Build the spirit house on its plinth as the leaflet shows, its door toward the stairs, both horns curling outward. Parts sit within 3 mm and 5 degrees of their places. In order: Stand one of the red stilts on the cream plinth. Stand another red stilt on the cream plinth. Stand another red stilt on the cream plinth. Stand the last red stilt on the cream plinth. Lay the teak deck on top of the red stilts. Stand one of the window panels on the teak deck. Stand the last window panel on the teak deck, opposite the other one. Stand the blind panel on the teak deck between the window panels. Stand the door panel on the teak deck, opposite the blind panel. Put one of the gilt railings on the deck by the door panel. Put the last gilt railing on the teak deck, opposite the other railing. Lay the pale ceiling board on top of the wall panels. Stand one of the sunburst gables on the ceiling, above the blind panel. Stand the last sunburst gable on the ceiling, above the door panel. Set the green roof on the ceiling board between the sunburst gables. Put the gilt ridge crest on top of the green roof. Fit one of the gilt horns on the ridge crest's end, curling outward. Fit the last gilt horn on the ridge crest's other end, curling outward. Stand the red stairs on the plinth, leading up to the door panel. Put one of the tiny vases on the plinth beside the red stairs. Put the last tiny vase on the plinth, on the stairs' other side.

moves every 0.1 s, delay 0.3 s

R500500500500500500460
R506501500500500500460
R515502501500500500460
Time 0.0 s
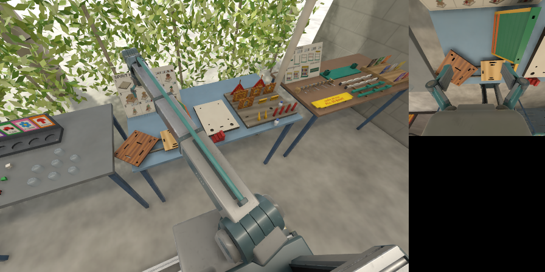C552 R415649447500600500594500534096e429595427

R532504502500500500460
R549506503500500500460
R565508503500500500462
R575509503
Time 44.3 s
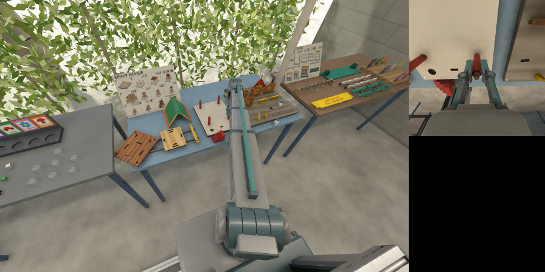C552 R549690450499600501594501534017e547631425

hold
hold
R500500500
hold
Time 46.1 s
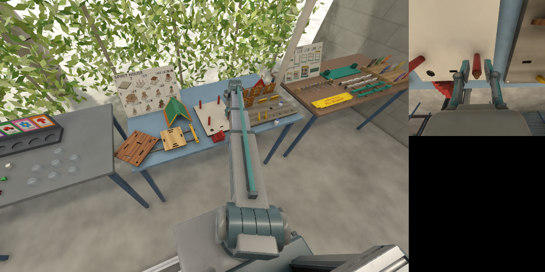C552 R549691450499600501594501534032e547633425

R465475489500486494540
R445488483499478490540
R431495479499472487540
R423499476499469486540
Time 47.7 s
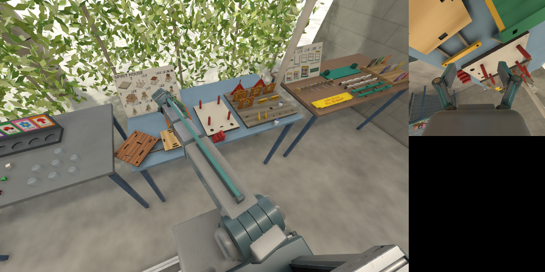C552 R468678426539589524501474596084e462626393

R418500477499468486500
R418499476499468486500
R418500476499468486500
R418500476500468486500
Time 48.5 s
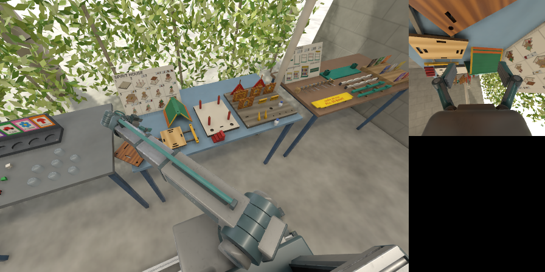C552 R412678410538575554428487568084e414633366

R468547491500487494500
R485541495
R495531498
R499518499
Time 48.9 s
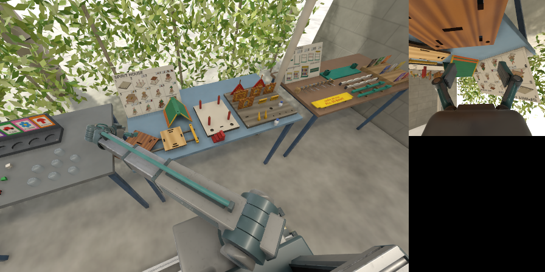C552 R390687404530571564410499543084e396641355

hold
hold
hold
hold
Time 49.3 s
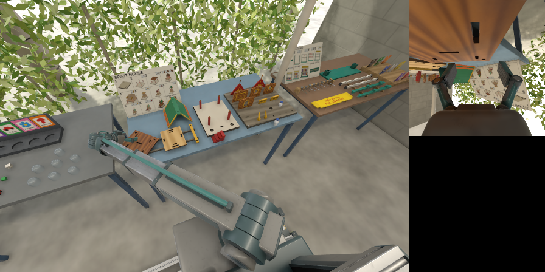C552 R388697403529570565408500540084e393652353

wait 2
R499506500
R499511500499499500500
R499514500
R500513500
R500509500
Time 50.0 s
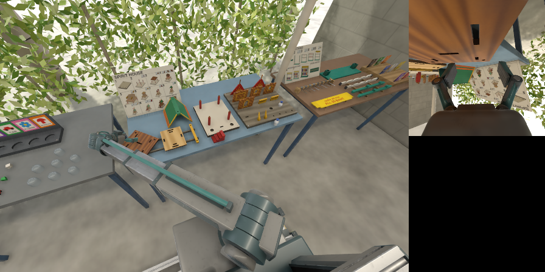C552 R388697403528570565408500540084e393653354

R500505500
R500503500
hold
hold
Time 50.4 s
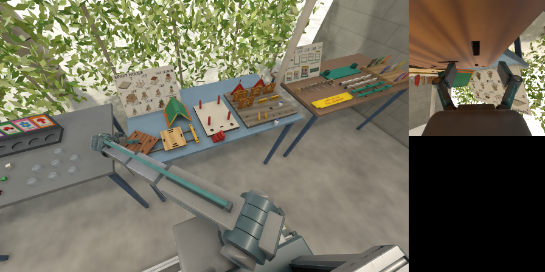C552 R388702403528571565408500539084e393656354

R500500501500500500460
R500500500500500500460
R500500500500500500460
R500500500500500500460
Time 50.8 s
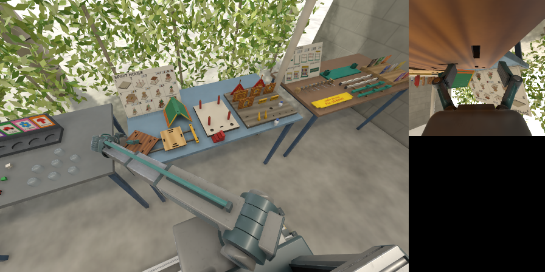C552 R388703403528571565408500539084e393657354

R500500500500500500490
R500500500500500500490
R500500500500500500490
hold
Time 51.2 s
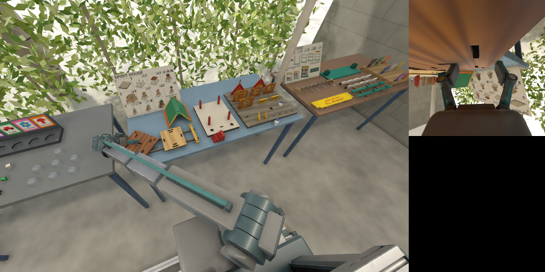C552 R388703403528571565408500539074e393657354

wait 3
R501496500500501500500
R502493500500503500500
R505493501500507500500
R509495502500511500500
R513497503500516499500
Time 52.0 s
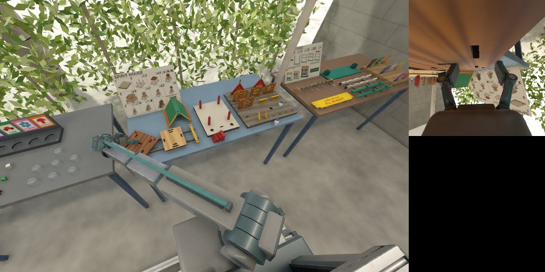C552 R388702403528571565408500540074e393657354

R516498503500521499500
R519499503500524499500
R521499503500526500500
R522500502499526500500
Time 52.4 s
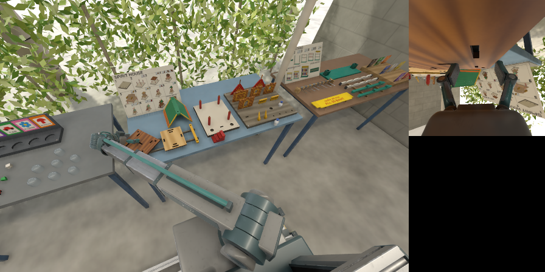C552 R391701404537571561415500552074e392655356

R523499500499526500500
R522499499499525499500
R521499498500524499500
R518500498500521499500
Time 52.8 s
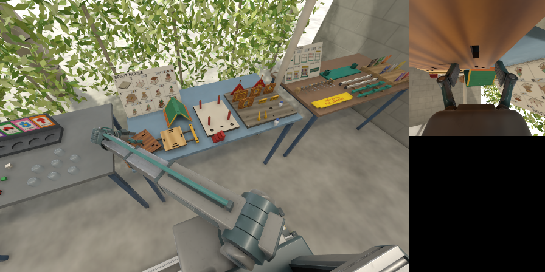C552 R398701405553571547434499575074e389655363

R514500498500517500500
R510502499499512500500
R507503499499508500500
R504504499
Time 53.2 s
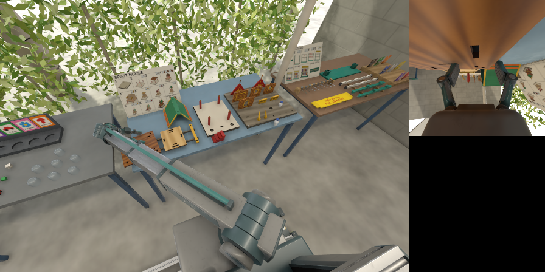C552 R404701404563570533454499589074e389656371

R502504499499502500500
R500503500
R500502500
hold
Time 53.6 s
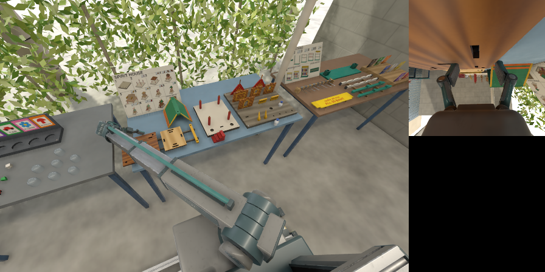C552 R407702404566570525465500594074e390657375

hold
hold
R500500500500500500511
hold
hold
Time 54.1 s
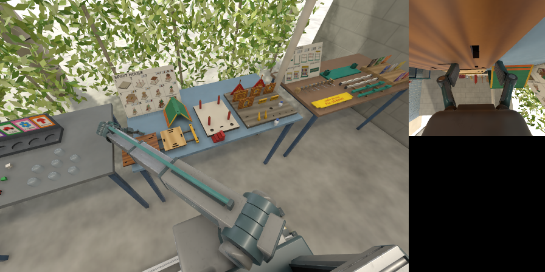C552 R407703404566571524465500594074e390657376

hold
R500498500
R500493500
R500485500
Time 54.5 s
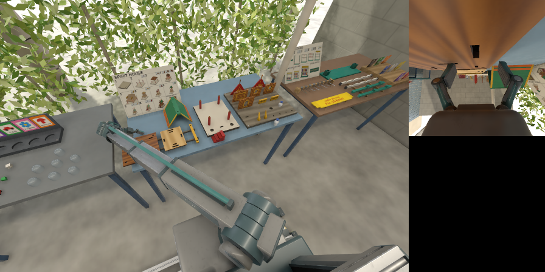C552 R407703404566571524465500594085e390657376

R500477500
R500475500
R500478500
R500486500
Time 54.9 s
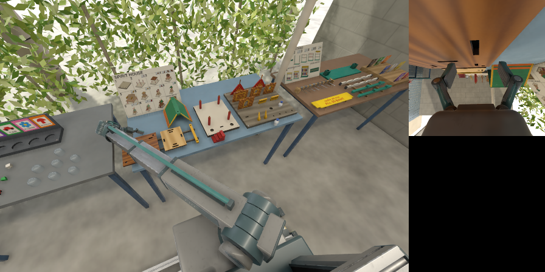C552 R407701404566571524465500594085e390656376

R500493500
hold
hold
hold
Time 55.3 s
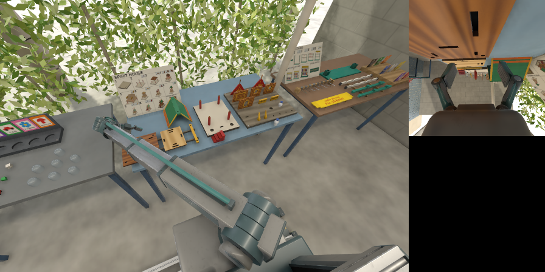C552 R407693404566571524465500594085e390649376

R500499500
R500495500e500495500
R500487500e500487499
R500478500e500478499
R500470500e500470499
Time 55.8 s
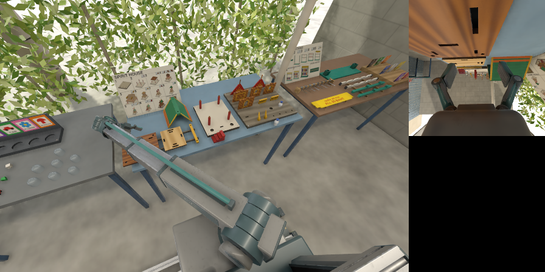C552 R407692404566571524465500594085e390648376

R500466500e500467499
R500466500e500467499
R500469500e500470499
R500476500e500476499
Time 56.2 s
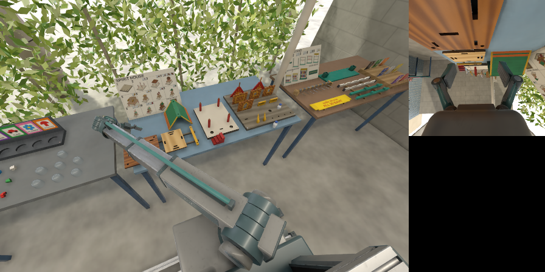C552 R401692402566571525465500594085e384650374

R500485500e500484500
hold
hold
hold
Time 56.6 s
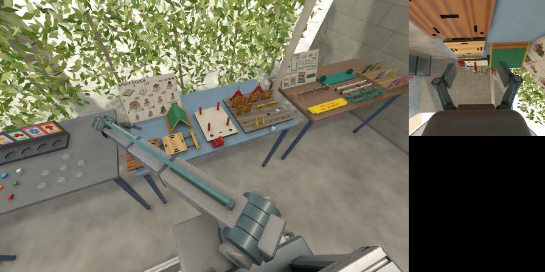C553 R401694404566571524465500594085e383650376

hold
R500499500
hold
B500499501
B500493506
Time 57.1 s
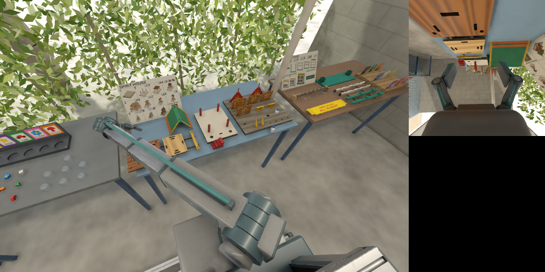C552 R405694403566571525465500594085e387650374

B500482515
B500469524
B500458533
B499448541
B496441547
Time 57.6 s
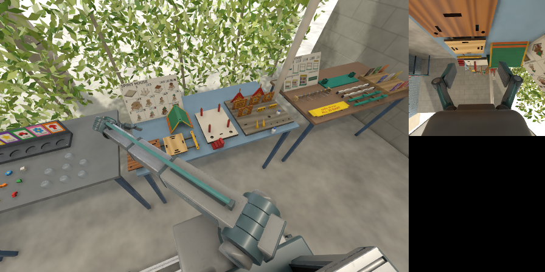C552 R401693404566571525464500593085e384648377

B494436551
B492433553
B489433554
B487435553
